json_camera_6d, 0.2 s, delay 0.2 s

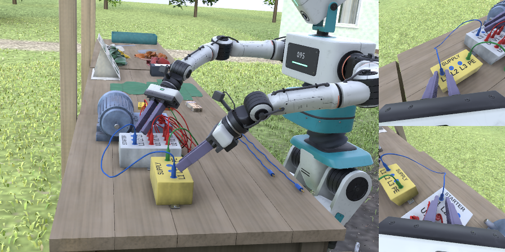R -159 10 1438, -50 80 -33, -77 -24 59, 22. L -17 103 1175, -73 59 35, 23 -27 94, 22. Base. Camera 1369, 7 -96 -29
{"right": {"position": [-0.159, 0.010, 1.438], "rotation": [-0.389, -0.552, -0.738, -0.774, -0.239, 0.586], "gripper": 0.022}, "left": {"position": [-0.017, 0.103, 1.175], "rotation": [-0.642, -0.764, -0.059, 0.230, -0.266, 0.936], "gripper": 0.022}, "base": [0.000, 0.000, 0.000]}

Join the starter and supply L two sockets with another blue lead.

{"right": {"position": [-0.116, -0.065, 1.464], "rotation": [-0.391, -0.447, -0.805, -0.801, -0.266, 0.536], "gripper": 0.022}, "left": {"position": [0.030, 0.055, 1.155], "rotation": [-0.679, -0.733, 0.037, 0.278, -0.211, 0.937], "gripper": 0.022}, "base": [0.000, 0.000, 0.000]}
